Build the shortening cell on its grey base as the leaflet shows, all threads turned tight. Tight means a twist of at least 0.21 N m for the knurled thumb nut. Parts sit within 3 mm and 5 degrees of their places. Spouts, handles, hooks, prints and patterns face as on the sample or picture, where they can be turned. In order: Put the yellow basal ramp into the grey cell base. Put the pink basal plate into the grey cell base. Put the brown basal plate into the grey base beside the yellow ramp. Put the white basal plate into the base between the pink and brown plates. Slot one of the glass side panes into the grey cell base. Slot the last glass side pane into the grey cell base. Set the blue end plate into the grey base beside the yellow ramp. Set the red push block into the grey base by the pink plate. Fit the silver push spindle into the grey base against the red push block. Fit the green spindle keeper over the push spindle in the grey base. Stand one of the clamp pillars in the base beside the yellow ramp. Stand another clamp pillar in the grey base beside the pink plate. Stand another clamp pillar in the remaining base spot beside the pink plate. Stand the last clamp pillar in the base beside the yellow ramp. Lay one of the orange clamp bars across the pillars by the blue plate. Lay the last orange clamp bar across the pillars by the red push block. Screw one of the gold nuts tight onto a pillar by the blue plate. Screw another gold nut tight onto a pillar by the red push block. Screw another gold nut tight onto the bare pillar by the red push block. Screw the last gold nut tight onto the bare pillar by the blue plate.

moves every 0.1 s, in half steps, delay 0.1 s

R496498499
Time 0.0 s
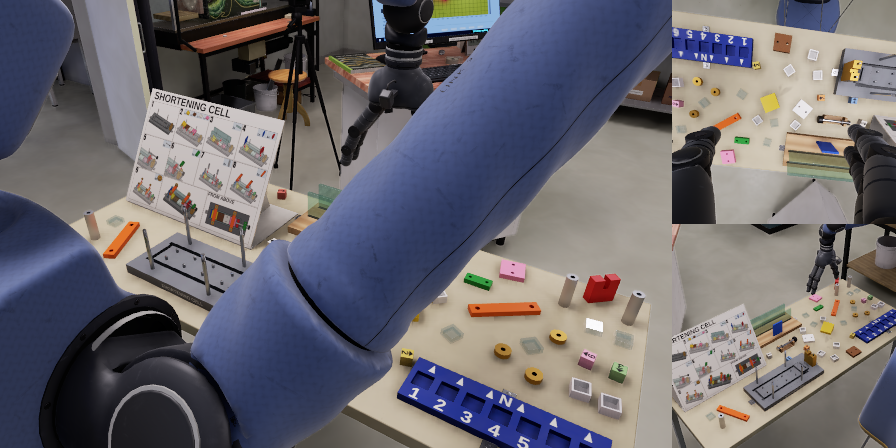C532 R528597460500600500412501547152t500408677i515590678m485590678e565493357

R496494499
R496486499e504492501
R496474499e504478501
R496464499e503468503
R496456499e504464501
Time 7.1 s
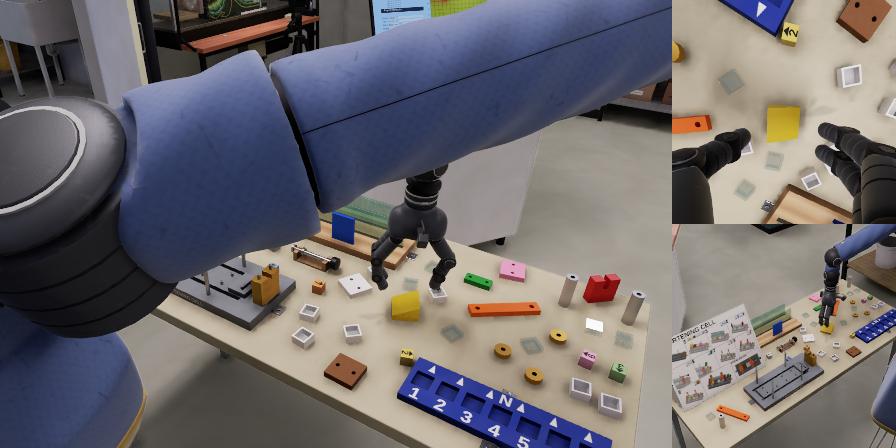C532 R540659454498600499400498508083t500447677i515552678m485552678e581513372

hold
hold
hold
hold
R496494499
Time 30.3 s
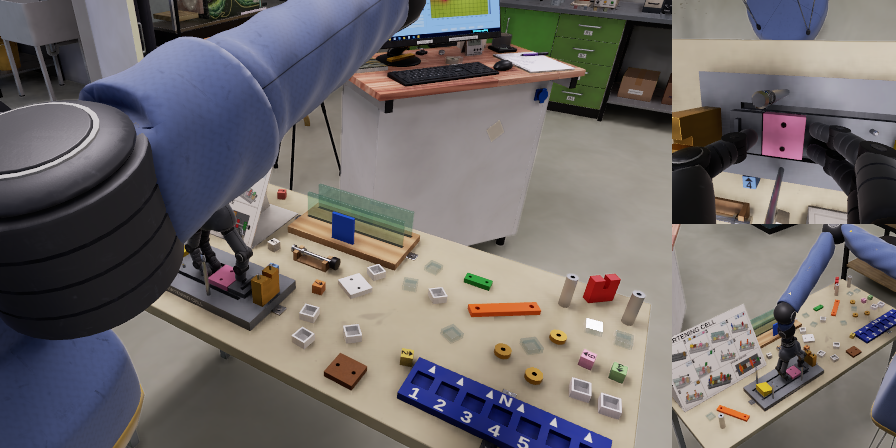C532 R442667471513599492415515551064t500455676i515541678m485541678e517522447

hold
R496494499i500505501m500505501
R496488499i500505501m500505501
R496480499i500505501m500505501
R498474499
R498476499i500499500m500499500
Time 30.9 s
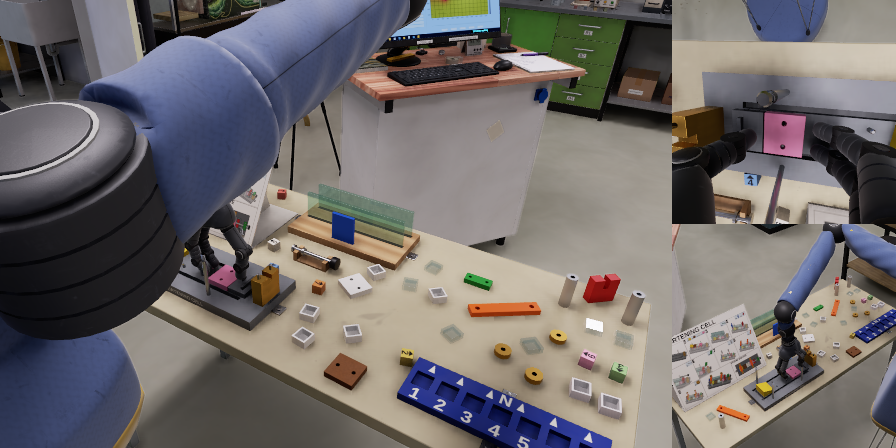C532 R442665471512599492415514551069t500454676i515546678m485546678e517521447

hold
R499496497
hold
hold
hold
R496486499t500495500i500504499m500504499e494486500
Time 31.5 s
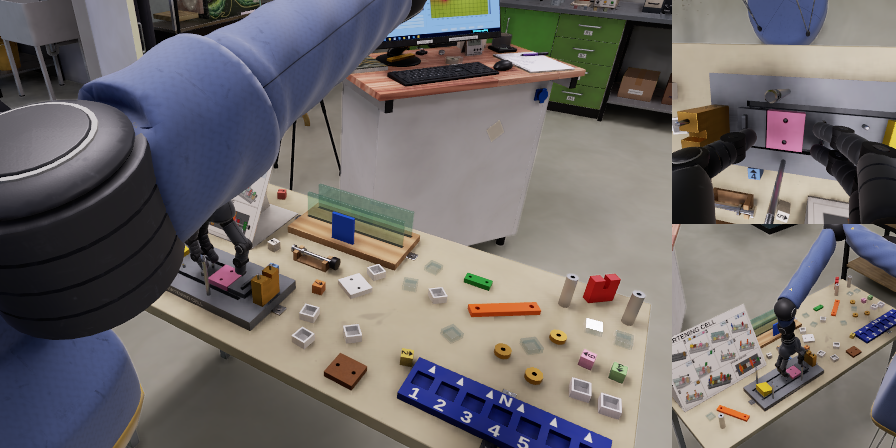C532 R442662471512599492415515551069t500454676i515546678m485546678e517519446

R496472499t500490500i500509499m500509499e497478497
R499450497i500508500m500508500
R504434493
R517426481
R533432465500502500500i500501500e546454459
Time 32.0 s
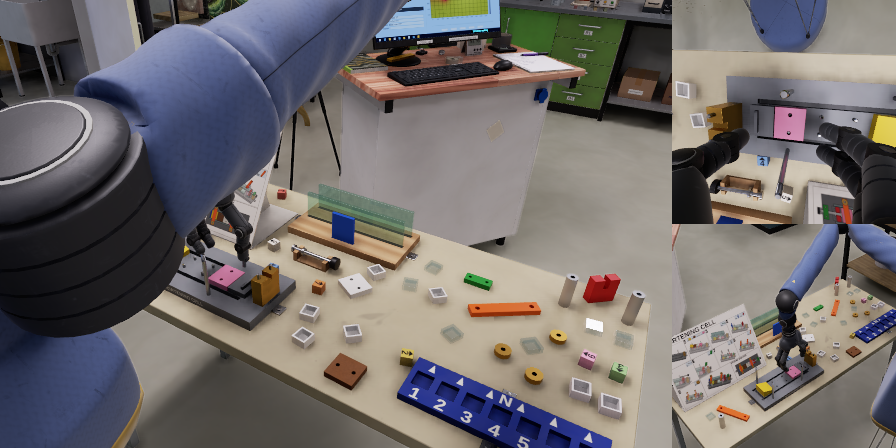C532 R443651470512599493415514551086t500445676i515554678m485554678e519511444

R555450445501502503500e571462442
R573470430502500505500
R585486417502502505500
R589496412502502505500e608504406
R589498412501502504500e604506398
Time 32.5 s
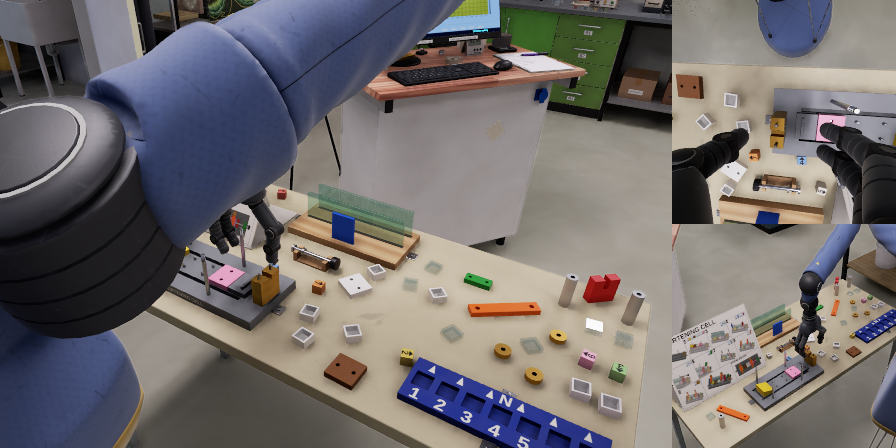C532 R462641452508600495416510553087t500444676i515554678m485554678e541503426

R587498413501502504500e603514389
R581502418502500505500e600518382
R580504422503500503500e593522377
R578510425501502503500e582522378
R576518427501502503500e572520377
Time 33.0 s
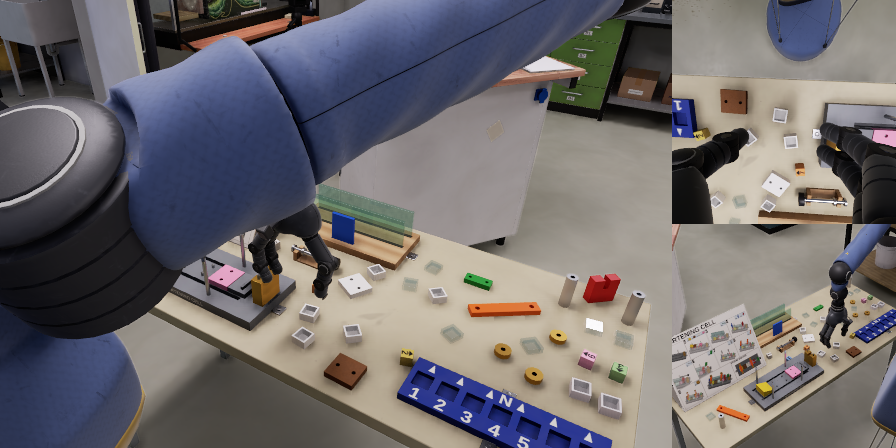C532 R486642430503600498416504554087t500444676i515554678m485554678e568506395

R571528429503502503500e566534375
R567544434503502503500e562554375
R560558442501500503500e550570392
R541562459e541586417
R522556478e530590445
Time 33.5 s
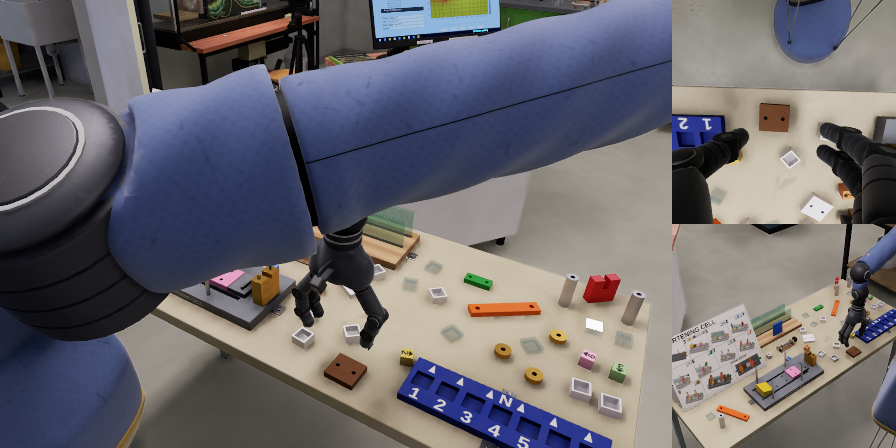C532 R505654412499600500416499554087t500444676i515554678m485554678e586518363

R508540490501502498500e517564468
R499522496e508534484
hold
R496500499
hold
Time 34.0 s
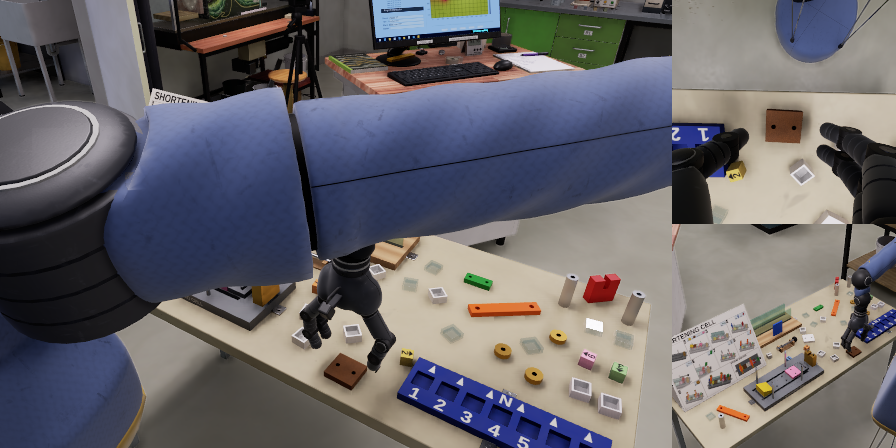C532 R507663410500600500416499555087t500444676i515554678m485554678e589532356

hold
R498516499t500506500i500494500m500494500e508526484
R498534499t500512500i500488500m500488500e507548486
R499542497t500512500i500488500m500488500
R496540499t500512500i500488500m500488500
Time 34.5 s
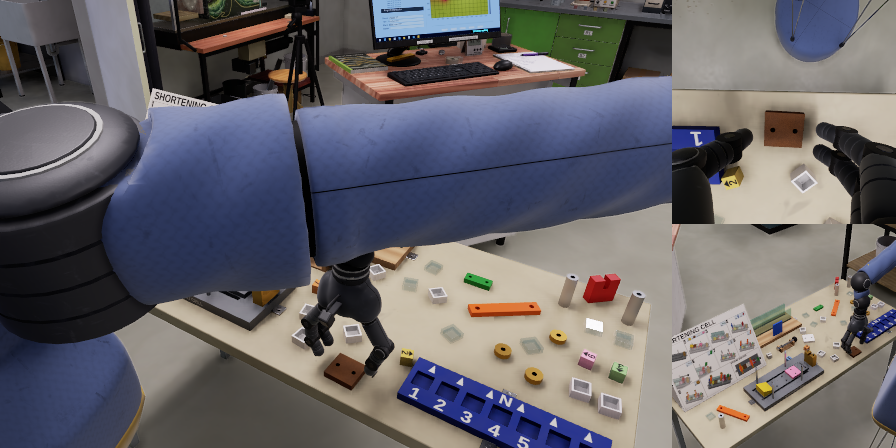C532 R507667410500600500416499555077t500449676i515549678m485549678e590537356

R496532499t500501500i500499500m500499500
R496524499t500505499i500496499m500496499
R496512499t500505500i500495500m500495500
Rt500505500i500495500m500495500
Rt500500501i500495500m500495500
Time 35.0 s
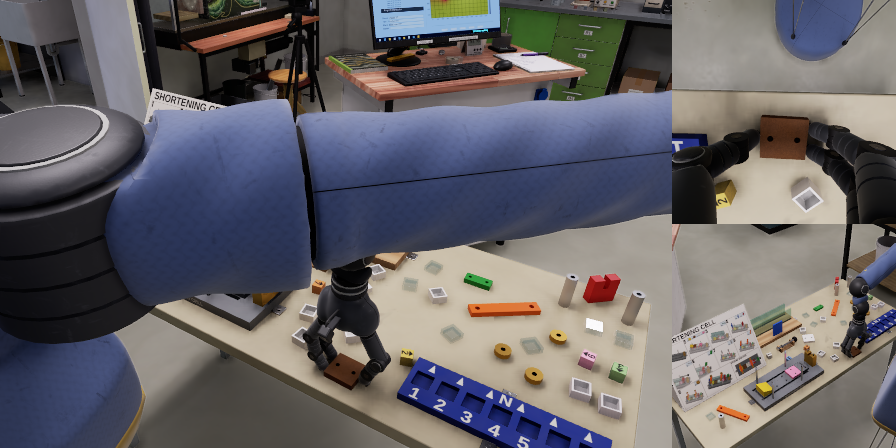C532 R507675410500600500416500555057t500459676i515539678m485539678e589542358

Rt500503499i500498499m500498499
Rt500509499i500495499m500494499
Rt500514497i500491498m500491498
hold
R497502497501500503500t500514497i500490498m500490498
hold
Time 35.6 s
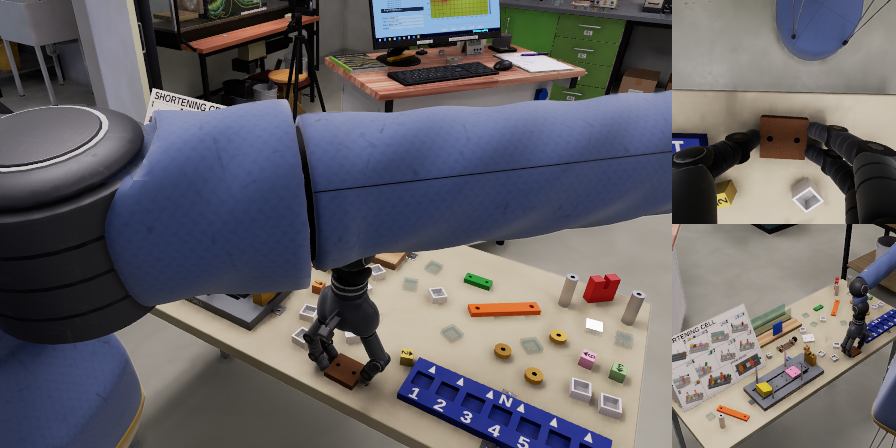C532 R507675410500600500416500555054t500460676i515537678m485537678e589542359

hold
R496502499
hold
hold
R496492499
R496478499
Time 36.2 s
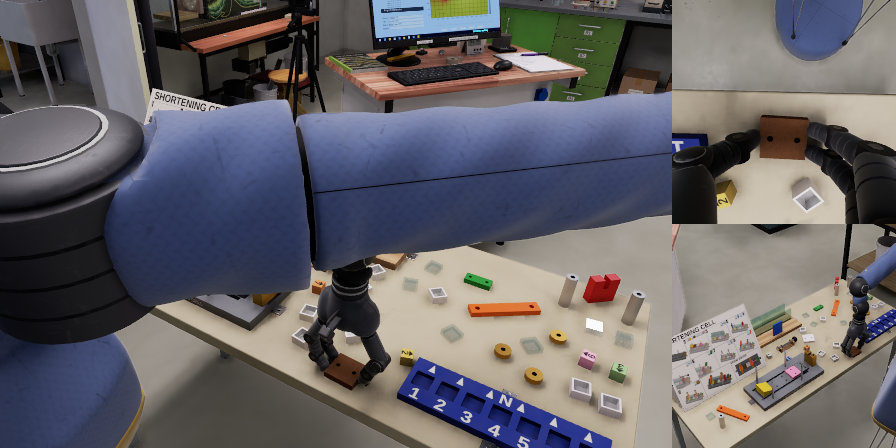C532 R507675410500600500416500555054t500461676i515538678m485537678e589542358

R493450502500498500500
R485426506500494500500e501462492
R473410516500488500500e494452511
R461400529500482500500e488448530
R447406543500474500500e476442559
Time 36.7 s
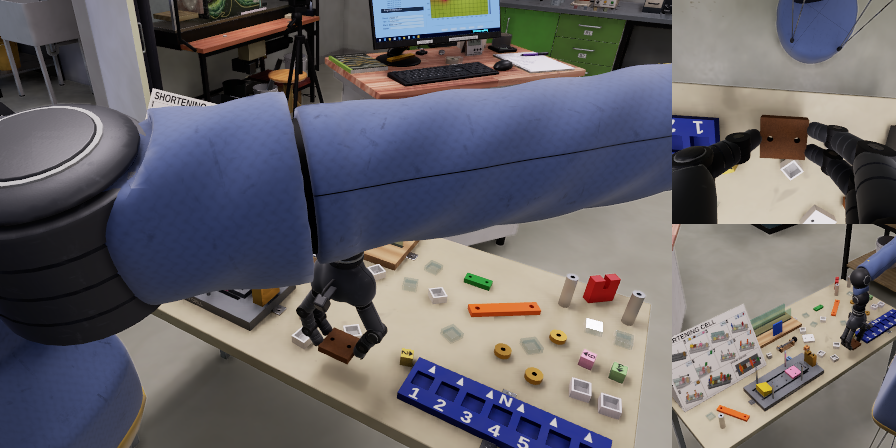C532 R503657413499600501413499549054t500461676i515538678m485537678e589534358

R435418554498466499500e468442582
R420432566498460499500e459448600
R415448570498456499500e448456609
R409460575500454500500e438462612
R407472574500452500500e438472606
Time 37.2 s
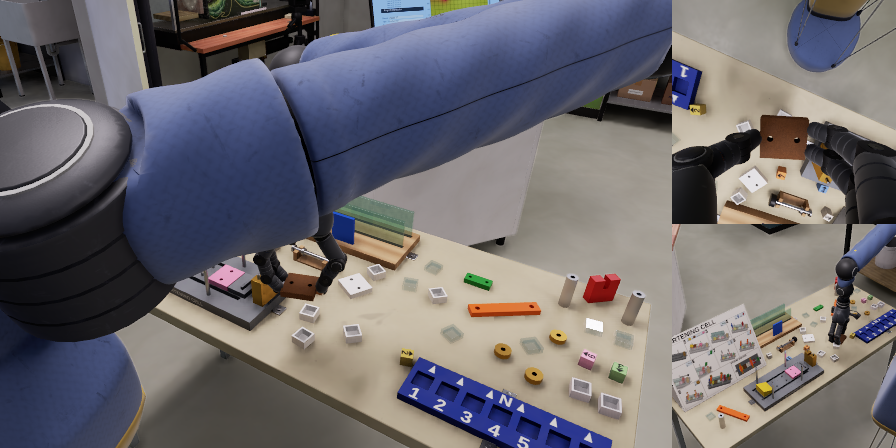C532 R484639430499600500401499515054t500461676i515538678m485537678e577518384

R407482574500452500500e430482605
R404488577502452501500e425486601
R404492577501452503500e424492592
R403494579501450503500e422498587
R406498578502450501500e417496583
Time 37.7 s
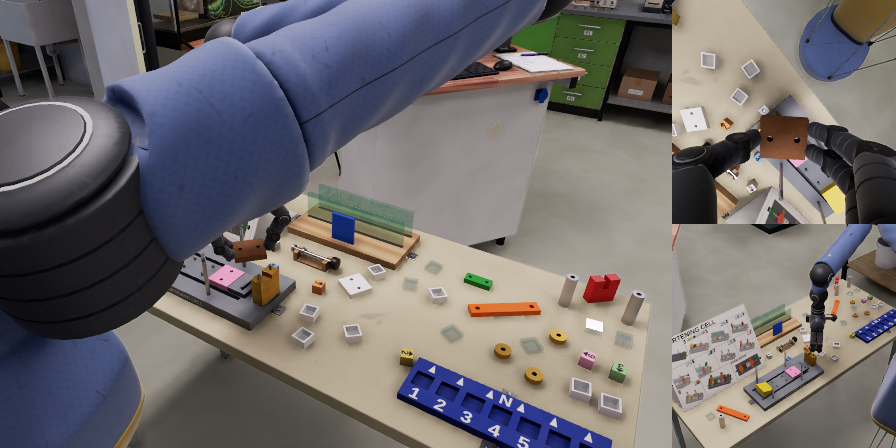C532 R458636452499600499405499469054t500461676i515538678m485537678e555512415

R406500576502452501500e415498577
R406504576502454501500e414504572
R407512574502454501500e411508569
R413530570502456501500e413516563
R421548564502458501500
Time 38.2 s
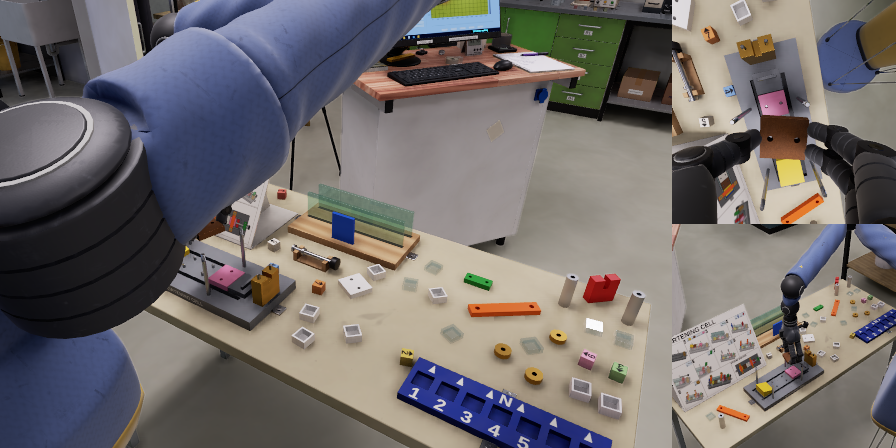C532 R432638474500600498429498430054t500461676i515538678m485537678e529511438

R438568551502468501500
R454582537502476501500
R473580523504486501500
R488568511504494501500e487548514
R496548501e493532508
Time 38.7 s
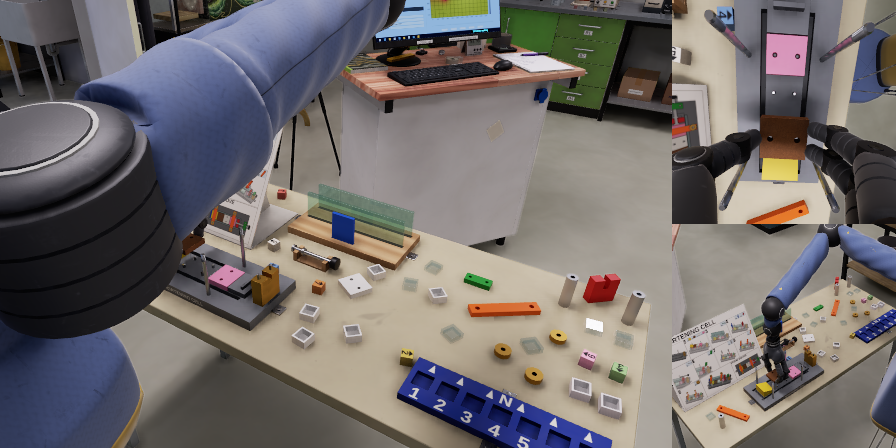C532 R419658485500600498448498415054t500461676i515538678m485537678e510523451

R499526497
R499510497
hold
R500498500
hold
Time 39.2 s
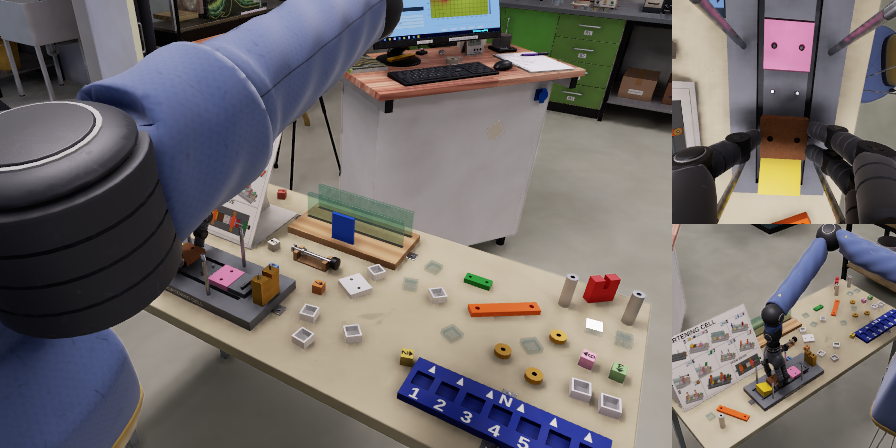C532 R418664485500600499448499414054t500461676i515538678m485537678e509527452

hold
hold
R499506497501498503500
R499514497502498505500
R499514497
R499510497502500501500
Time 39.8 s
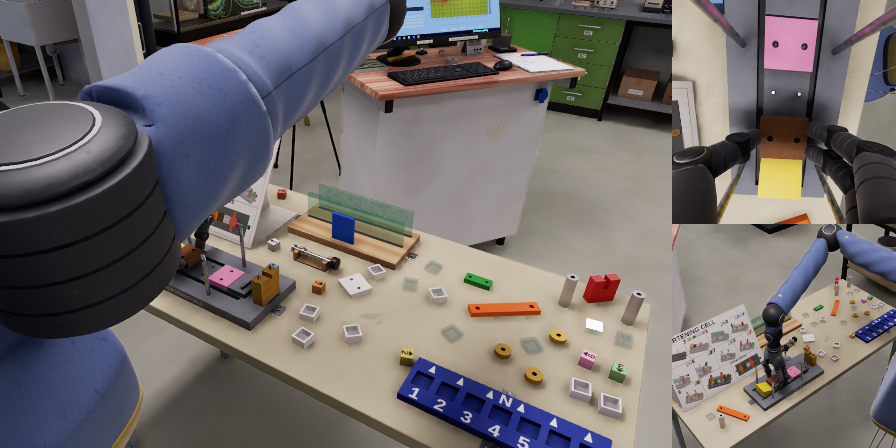C532 R419666485498600500449498414054t500461676i515538678m485537678e511529451

R496508499
R496508499
hold
R499500497
hold
